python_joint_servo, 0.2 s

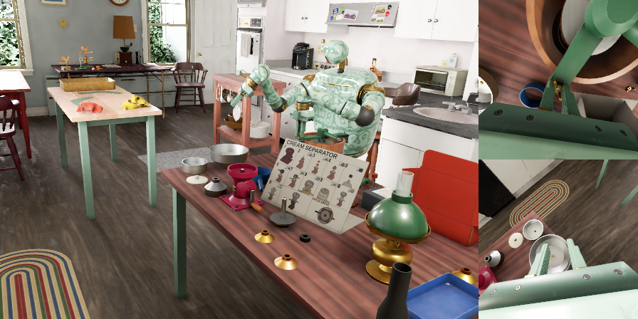R joints 80 -12 -15 71 104 141 -17, 698 -139 315, 56 -32 -77, -50 -86 -1, 34. L joints 92 39 -65 97 138 -140 -63, 536 213 223, 0 0 -100, -14 99 0, 15. Torso joints 236. Base. Camera 1724 1621 709, -49 -81 -32, -86 51 4
right.servo_j([1.391, -0.217, -0.266, 1.235, 1.822, 2.459, -0.293])
right.gripper.move(0.034)
left.servo_j([1.607, 0.686, -1.131, 1.688, 2.407, -2.448, -1.102])
left.gripper.move(0.015)
torso.move(0.236)
base.move(0.000, 0.000, 0.000)

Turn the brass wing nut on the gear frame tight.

right.servo_j([1.394, -0.217, -0.265, 1.234, 1.821, 2.460, -0.295])
left.servo_j([1.610, 0.686, -1.133, 1.692, 2.403, -2.450, -1.370])
left.gripper.move(0.000)
torso.move(0.235)
base.move(0.000, 0.000, -0.001)
